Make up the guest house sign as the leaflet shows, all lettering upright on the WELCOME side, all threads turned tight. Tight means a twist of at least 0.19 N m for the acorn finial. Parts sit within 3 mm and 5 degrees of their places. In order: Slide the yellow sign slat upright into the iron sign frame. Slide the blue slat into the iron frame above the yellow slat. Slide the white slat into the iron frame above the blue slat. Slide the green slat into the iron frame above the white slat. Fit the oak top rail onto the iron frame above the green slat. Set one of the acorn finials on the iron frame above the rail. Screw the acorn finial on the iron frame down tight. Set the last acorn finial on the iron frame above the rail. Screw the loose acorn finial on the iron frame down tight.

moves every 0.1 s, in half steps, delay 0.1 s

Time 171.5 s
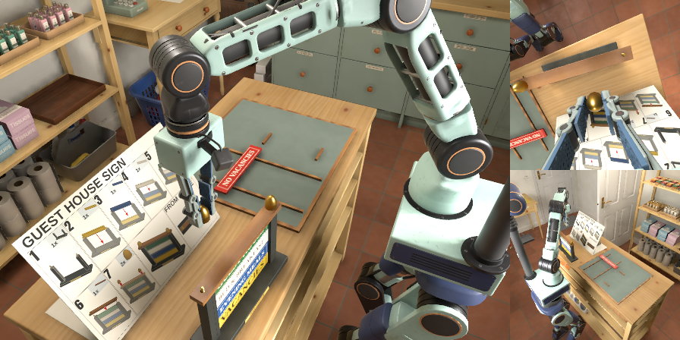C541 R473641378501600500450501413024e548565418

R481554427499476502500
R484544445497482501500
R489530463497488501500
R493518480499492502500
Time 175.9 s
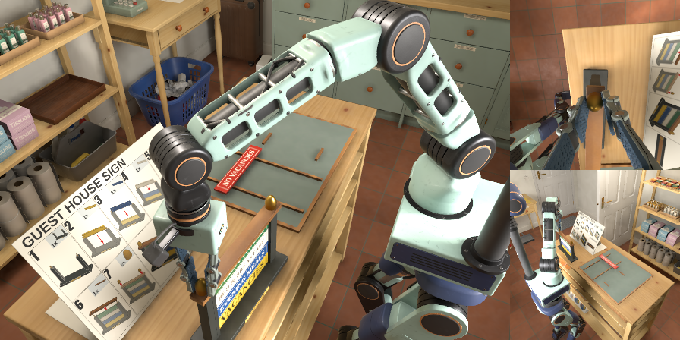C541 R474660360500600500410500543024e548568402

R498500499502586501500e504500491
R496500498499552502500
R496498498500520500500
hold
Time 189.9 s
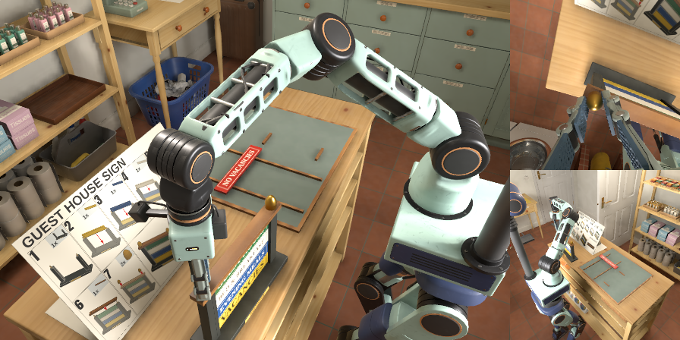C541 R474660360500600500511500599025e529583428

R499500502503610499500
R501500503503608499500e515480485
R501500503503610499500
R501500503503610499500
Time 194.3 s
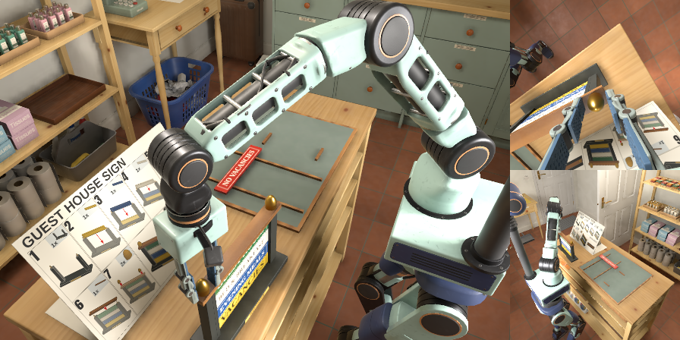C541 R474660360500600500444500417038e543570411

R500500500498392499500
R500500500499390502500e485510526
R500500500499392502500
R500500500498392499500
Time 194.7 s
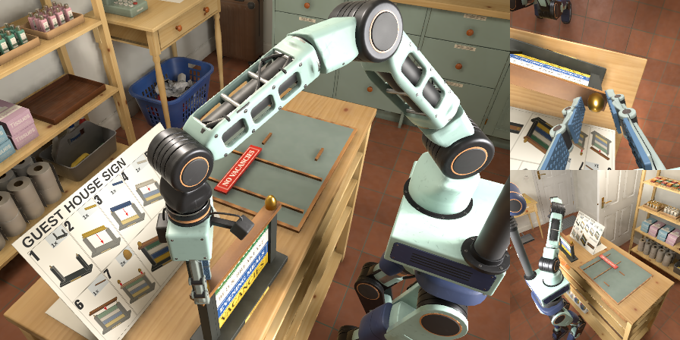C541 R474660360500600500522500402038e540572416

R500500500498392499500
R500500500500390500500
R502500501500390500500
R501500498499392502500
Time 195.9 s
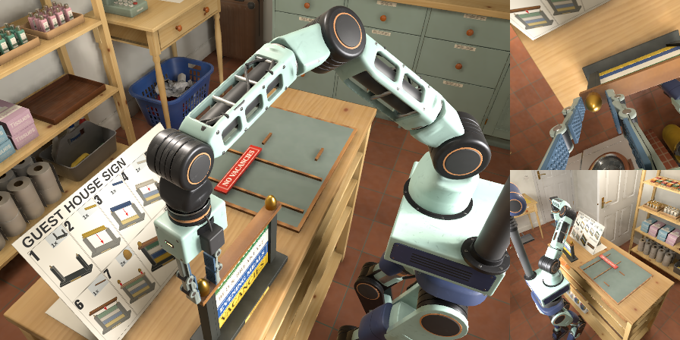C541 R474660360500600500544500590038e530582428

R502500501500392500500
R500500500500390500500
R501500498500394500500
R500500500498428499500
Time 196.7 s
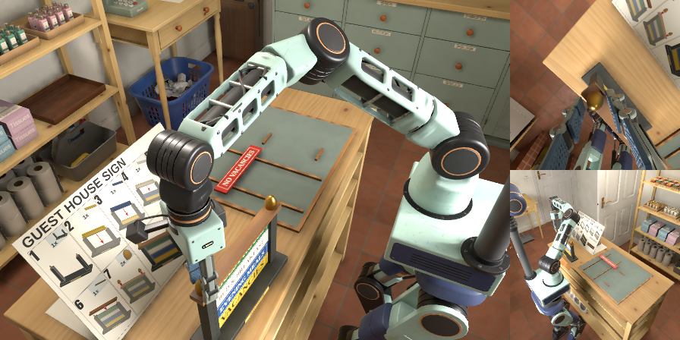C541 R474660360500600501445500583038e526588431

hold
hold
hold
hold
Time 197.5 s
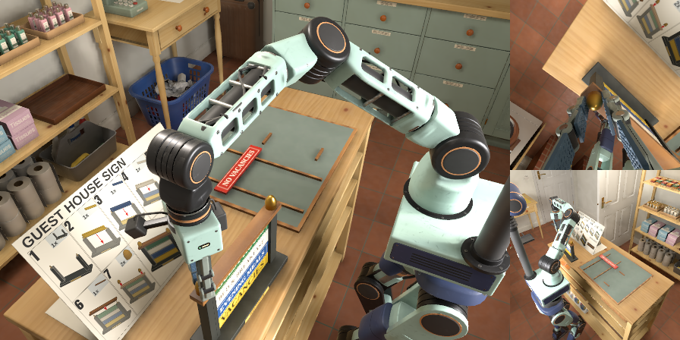C541 R474660360500600500471500596025e526587430

R500502500500610500500
R500502500503612499500
R499502502503610499500e513482484
R499502502503608499500
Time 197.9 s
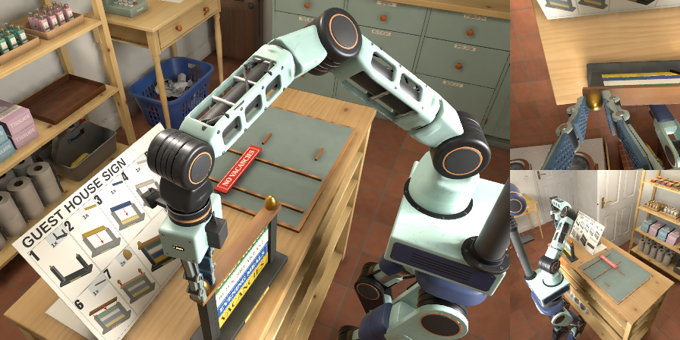C541 R474660360500600500551500586025e530581427

R501502503503608499500
R500502504503610499500
R500502504503610499500
R502502505503610499500e514486482
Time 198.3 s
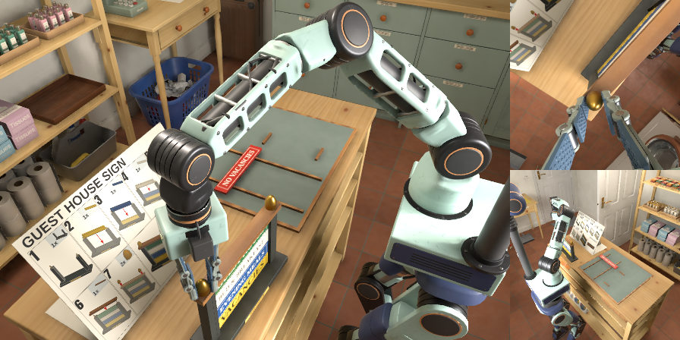C541 R473660360500600499598501522025e534577423

R502502505503608499500
R502502505502610496500
R503502503502610496500
R505502504503610499500
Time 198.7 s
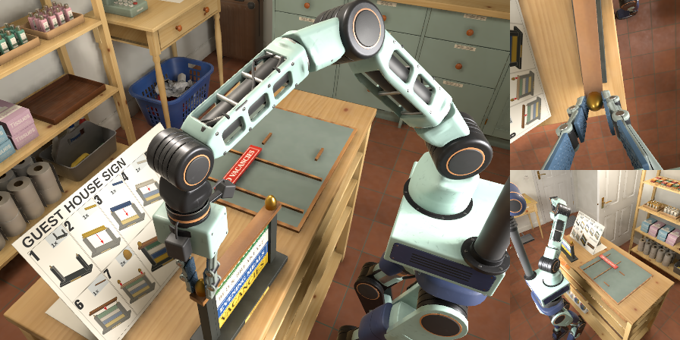C541 R473660360500600499583500444025e537574419

R505502504503610499500
R505502504502610496500
R506502502502608496500e510494482
R506502502503610499500
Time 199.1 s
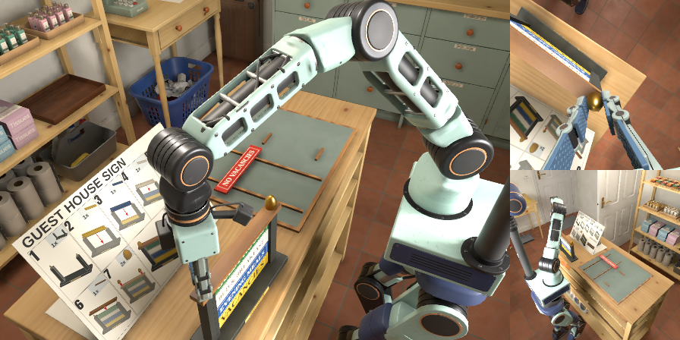C541 R473660360500600499516500401025e540572414

R504502502503612499500
R504502502501608498500
R504502502501608498500
R504500502501610498500
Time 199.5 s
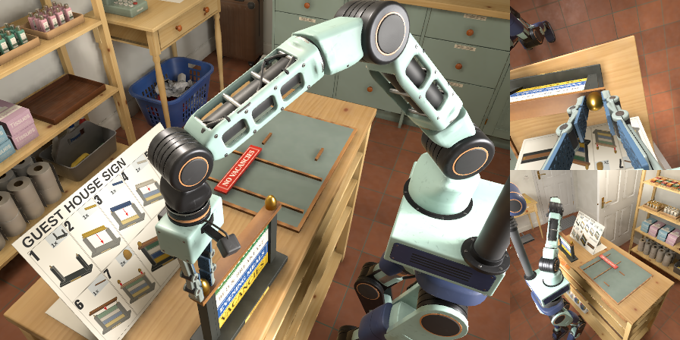C541 R473660360500600499438499422024e543570410

R504500502501610498500
R504500502503608497500e507498483
R502500501503610497500
R502500501501610498500
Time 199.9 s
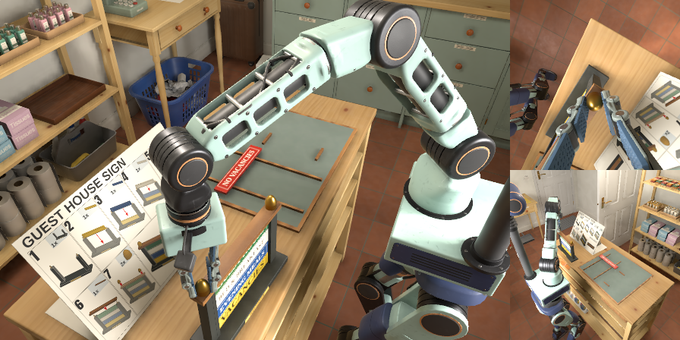C541 R473660360500600500400500492024e546569406

R502500501501610498500
R502500501503610499500
R502500501503606499500
R502500501500572500500
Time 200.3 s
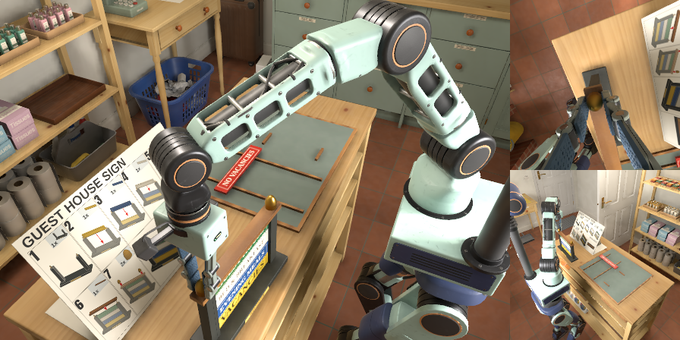C541 R474660360500600500425500567024e548568401

R500500500500530500500
hold
hold
R500500500500500500514
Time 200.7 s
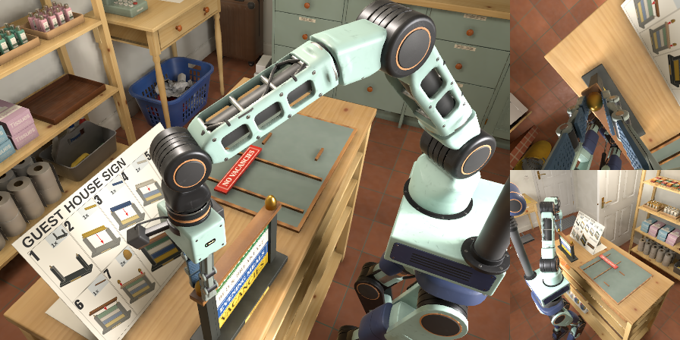C541 R474660360500600500435500576024e548568401

hold
hold
hold
R500500500500482500500
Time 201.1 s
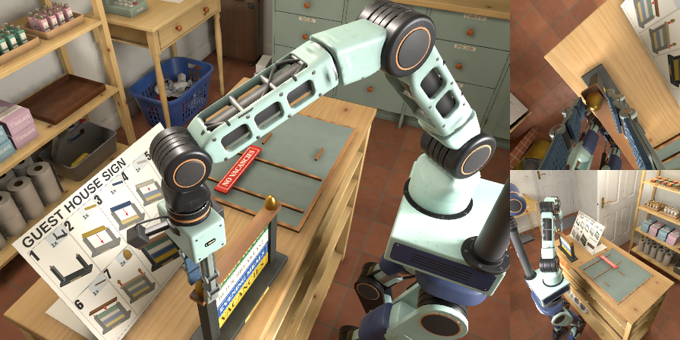C541 R474660360500600500435500576038e548568401

R500502500500440500500
R500502500500406500500
R500502500499394502500
R500500500499390502500
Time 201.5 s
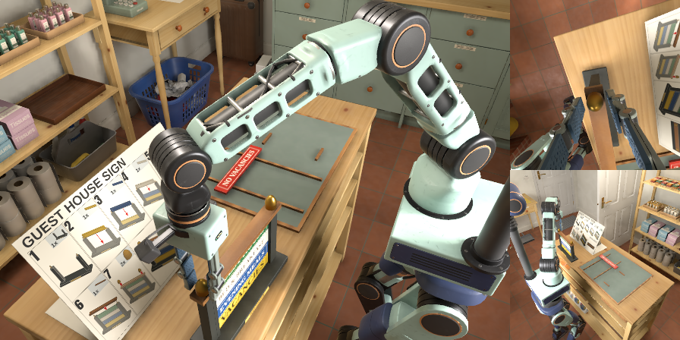C541 R474660360500600500403500526039e547569404

R502500501500392500500e487504525
R500500500500392500500
R500500500498390499500
R500500500498390499500
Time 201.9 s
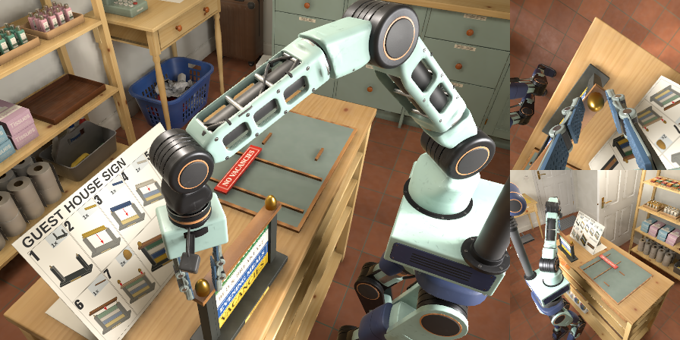C541 R474660360500600500415500447039e544569408

R500500500498390499500
R500500500500392500500
R500500500499392502500
R500500500497390501500
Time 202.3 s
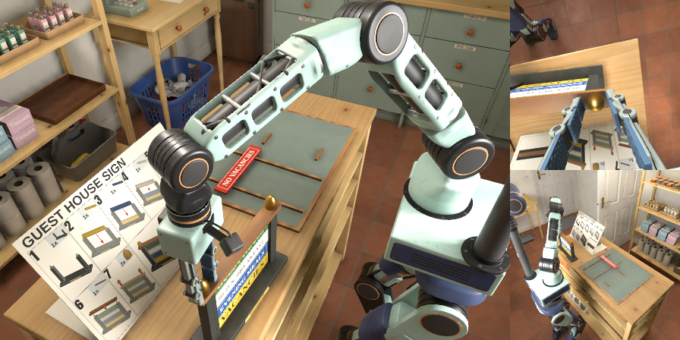C541 R474660360500600500481500402039e542571412

R500500500498392499500
R500500500500390500500e481514525
R500500500500392500500
R500500500500390500500
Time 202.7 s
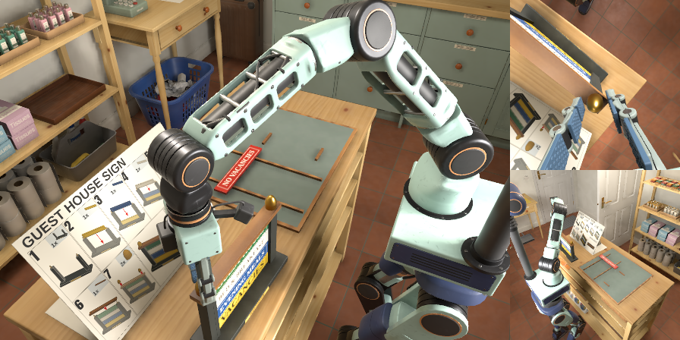C541 R474660360500600500559500419039e538573417

R500500500500390500500
R500502500497390501500
R500500500497392501500
R502500501500390500500
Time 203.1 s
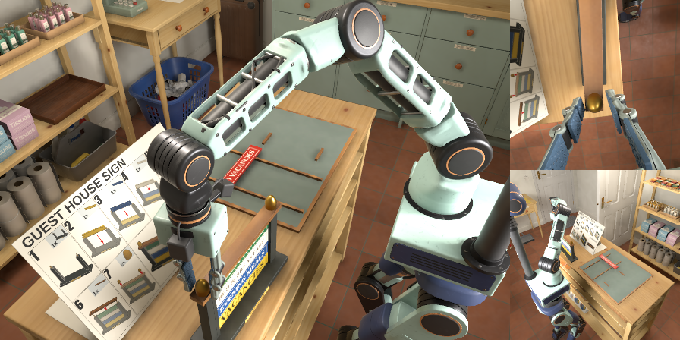C541 R474660360500600500599500488039e535576422

R501500498500392500500e481520520
R501500498500390500500
R499500502500390500500
R500500500497392501500
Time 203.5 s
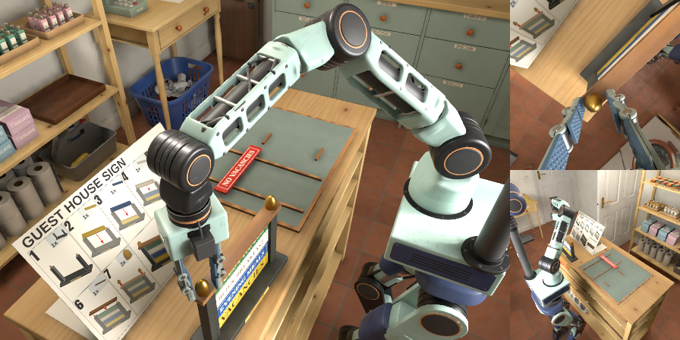C541 R474660360500600500577500564039e531580425

R500500500497390501500
R500500500500392500500e481526518
R500500500500390500500
R500502500500392500500
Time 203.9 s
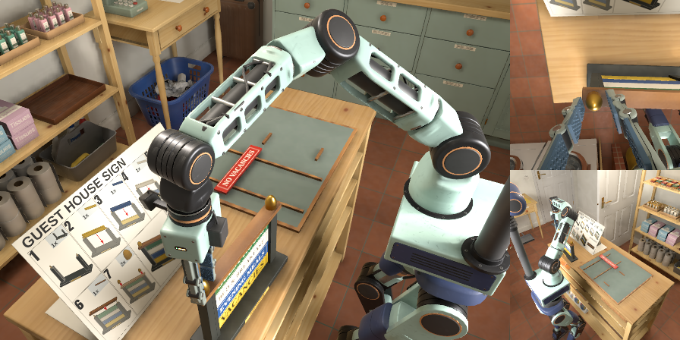C541 R474660360500600500506500600039e528585429

R500500500499390502500
R501500498497408501500
R500500500500448500500
hold
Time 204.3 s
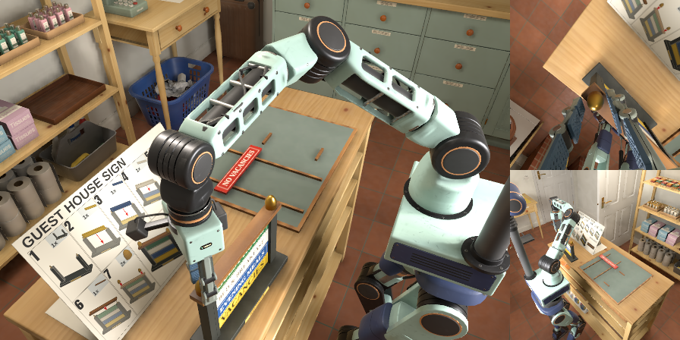C541 R474660360500600500446500584039e526588431

hold
R500500500500500500476
hold
hold
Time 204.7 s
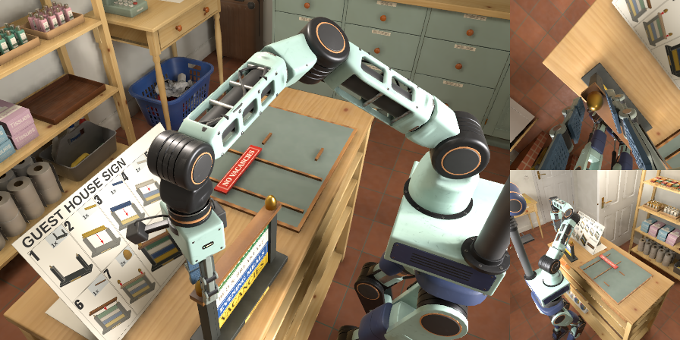C541 R474660360500600500445500583030e526588431

hold
hold
hold
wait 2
R500500500500546500500e503496499
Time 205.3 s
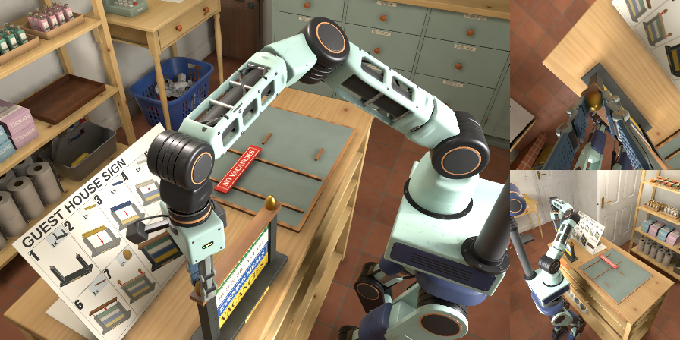C541 R474660360500600500445500583025e526588431

R500500500500592500500
R500502500501608498500
R500502500501608498500
R500502500500606500500
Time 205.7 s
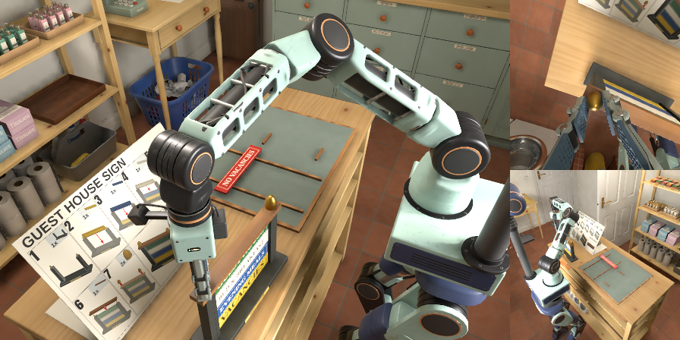C541 R474660360500600500505500600025e528584429

R499502502502608501500e514480486
R501502503503608499500
R501502503503608499500
R501502503503610499500
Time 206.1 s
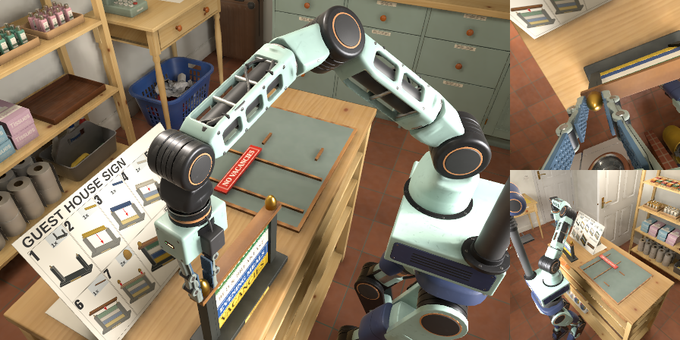C541 R474660360500600499576501565025e532579425

R501502503503608499500
R503502503502608496500e511488483
R502502505502608496500
R503502503501606498500
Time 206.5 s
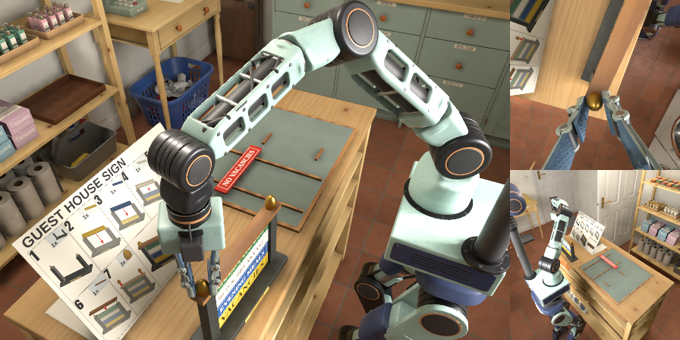C541 R473660360500600499599500490025e535576421

R503502503503608499500
R503502503503608497500
R505502504502608496500
R505502504501608498500e511492483
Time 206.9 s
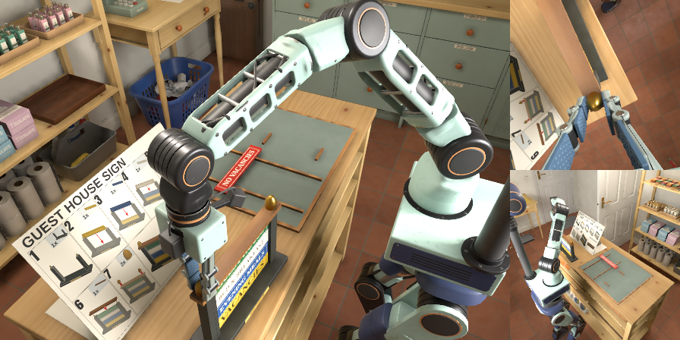C541 R473660360500600500561500421025e539572416

R506502502503606499500
R504502502503608497500
R504502502502610496500
R504502502501608498500
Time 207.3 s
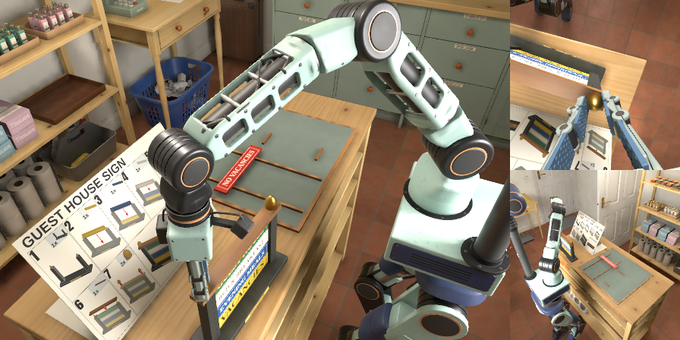C541 R473660360500600500485500401025e541571412

R504500502503602499500
R504500502503578499500
R504500502503554499500
R502502501500542500500
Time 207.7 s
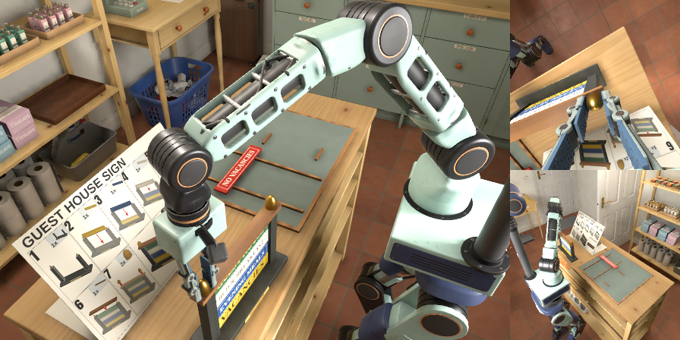C541 R474660360500600500428500431025e544570409

R501502503500538500500
R502500501501528498500
R502500501503518499500
R502500501502512501500
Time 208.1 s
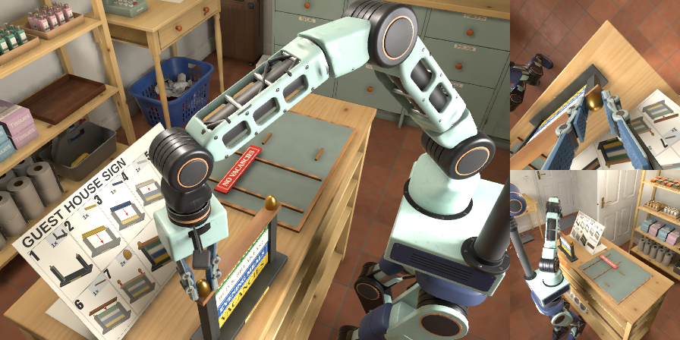C541 R473660360500600500413500450025e545569407

R501500503500512500500
R501500503501512498500
R502500501501514498500
R504500502500522500500
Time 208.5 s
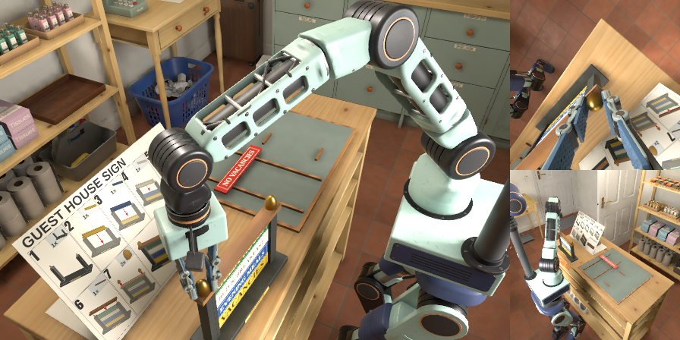C541 R473660360500600500409500458025e545569407

R504500502500532500500e502498501
R502500501501536498500
R502500501501538498500
R502500501502540501500
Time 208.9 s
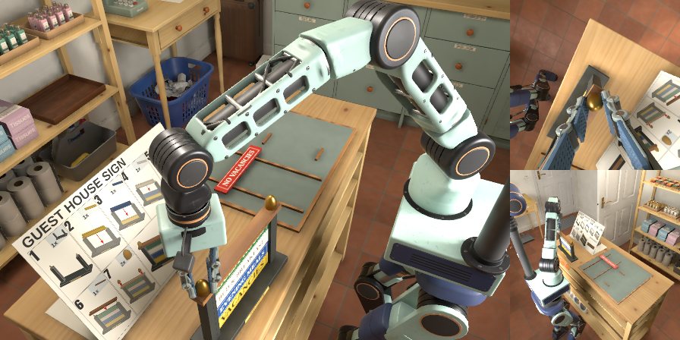C541 R473660360500600500402500480025e545569406

R502500501502538501500
R500500500500494500500
hold
hold
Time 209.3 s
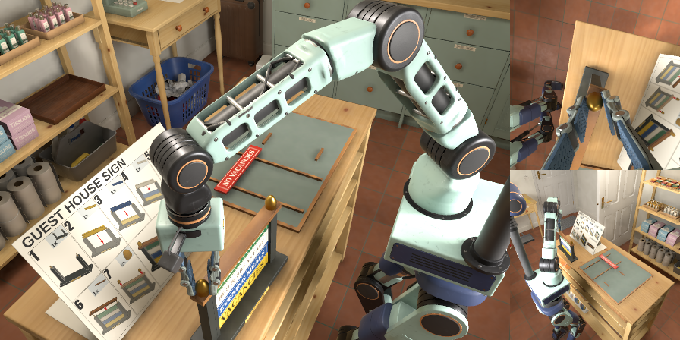C541 R473660360500600500401500490025e546569406

hold
hold
R500500500500512500500
R500500500500526500500
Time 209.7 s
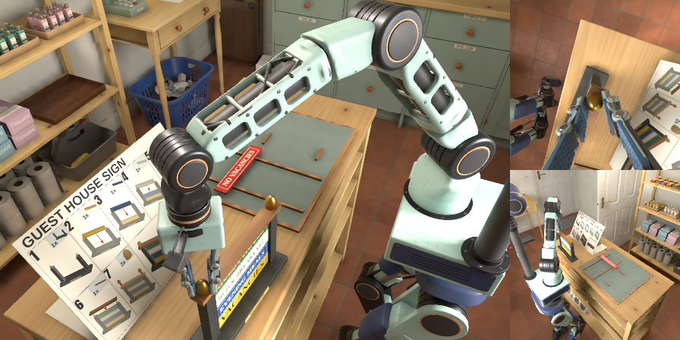C541 R473660360500600500400500492025e546569406

R500500500500522500500
hold
hold
R500500500500502500519
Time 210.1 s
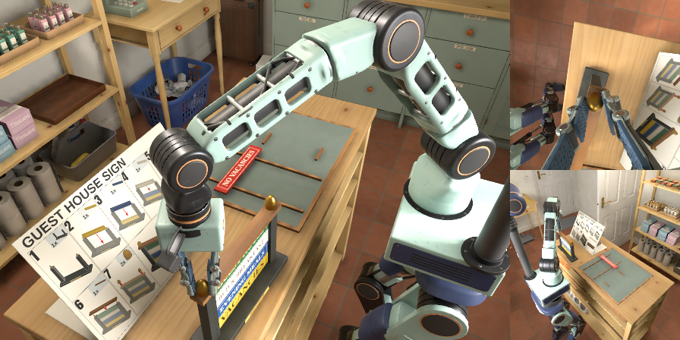C541 R474660360500600500400500501025e546569405

hold
hold
hold
R500498500
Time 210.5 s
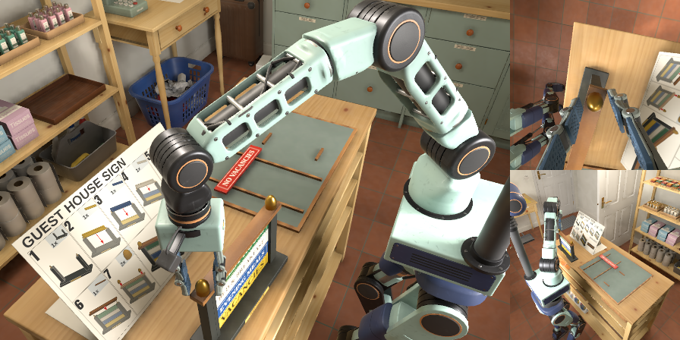C541 R474660360500600500400500501044e546569405

R500486500
R500472500500500500505
R500452500
R506438502500500500514
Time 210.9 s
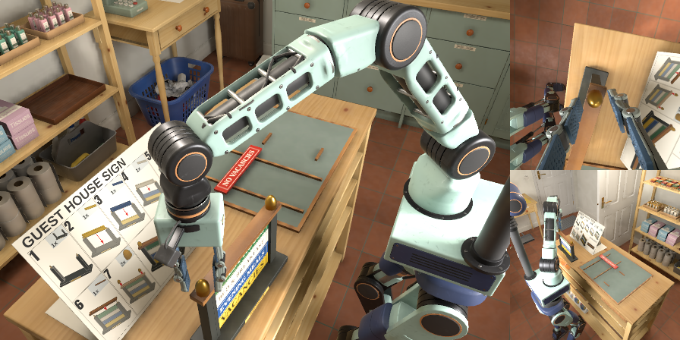C541 R474655360500600500400500502049e547568406

R529436514
R553444524500500500515
R571460532
R579474535501500498513
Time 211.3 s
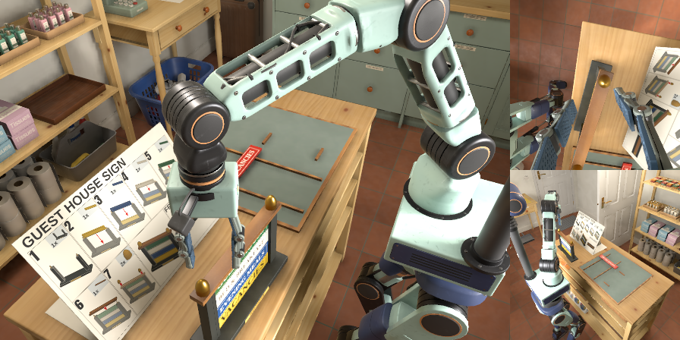C541 R483643365499600500400499502070e558560410

R575482534
R560484527501498498505
R542490520
R528494512501500498500
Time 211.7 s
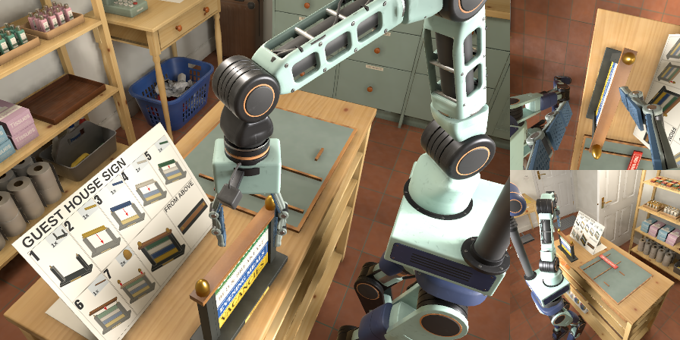C541 R497639371499600500400499501081e572553415

R513498505
R504498502
hold
hold
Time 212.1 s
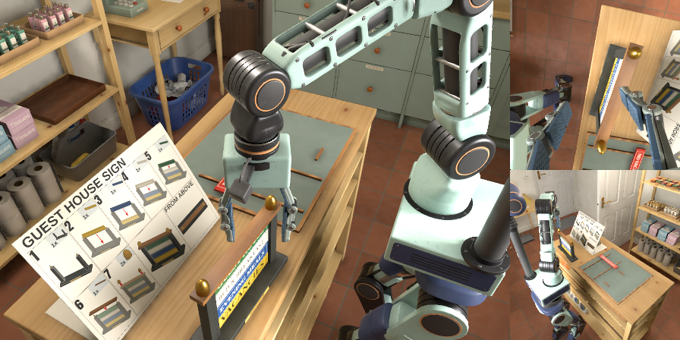C541 R498639372500600500400500501081e573552416

hold
hold
hold
hold
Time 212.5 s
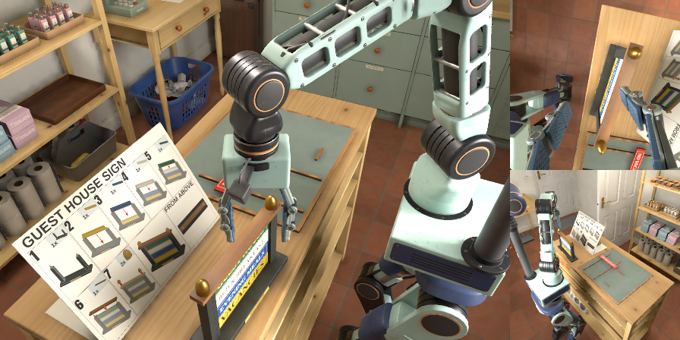C541 R498639372500600500400500501081e573552416

hold
hold
hold
hold
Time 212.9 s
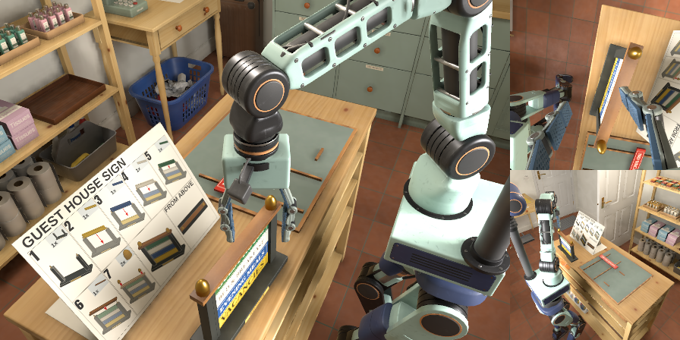C541 R498639372500600500400500501081e573552416

done
